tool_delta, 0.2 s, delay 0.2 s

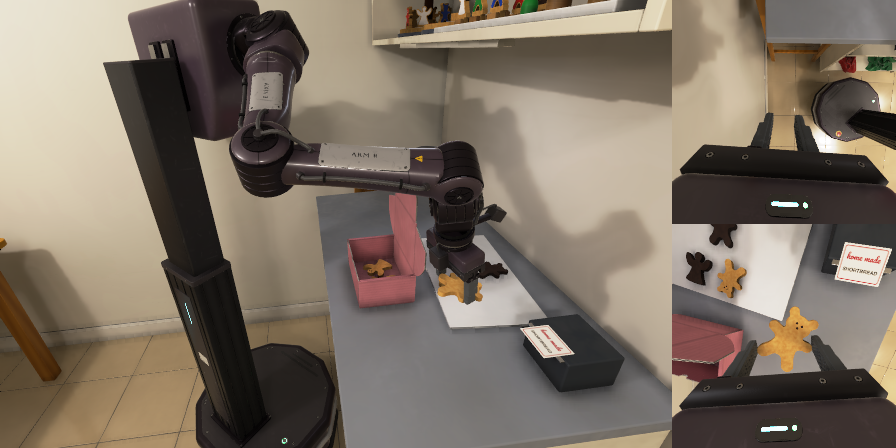R 215 442 568, 17 96 21, 39 13 -91, 77. L -325 421 1403, 30 96 1, 2 0 -100, 30. Base. Camera 607, -3 46 89, 100 6 0

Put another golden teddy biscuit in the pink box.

R430428498501499497498 L500499500500500500500 B500500500
